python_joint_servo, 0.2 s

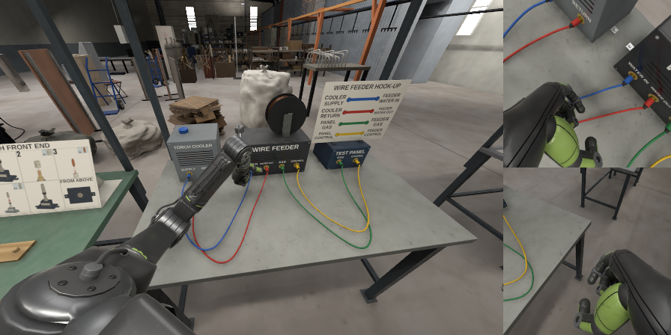R joints 34 83 -18 136 67 -84 104, 408 -310 250, 24 44 -87, 70 -70 -16, 12, tips 17 27 106, 17 67 108, 6 43 74, -10 40 66, -21 39 60. L joints 40 30 -18 104 27 -110 138, 564 279 158, 61 -41 -68, 12 -79 59, 24, tips 16 -20 106, 17 -74 108, 6 -43 74, -10 -40 66, -21 -39 60. Torso joints 436. Base. Camera 99 40 598, 70 37 -61, 47 -88 0
right.servo_j([0.600, 1.440, -0.308, 2.369, 1.168, -1.467, 1.814])
right.gripper.move(0.012)
right.move_thumb(0.017, 0.027, 0.106)
right.move_index(0.017, 0.067, 0.108)
right.move_middle(0.006, 0.043, 0.074)
right.move_ring(-0.010, 0.040, 0.066)
right.move_little(-0.021, 0.039, 0.060)
left.servo_j([0.696, 0.532, -0.322, 1.808, 0.464, -1.918, 2.405])
left.gripper.move(0.024)
left.move_thumb(0.016, -0.020, 0.106)
left.move_index(0.017, -0.074, 0.108)
left.move_middle(0.006, -0.043, 0.074)
left.move_ring(-0.010, -0.040, 0.066)
left.move_little(-0.021, -0.039, 0.060)
torso.move(0.436)
base.move(0.000, 0.000, 0.000)

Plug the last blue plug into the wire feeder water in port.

finish()
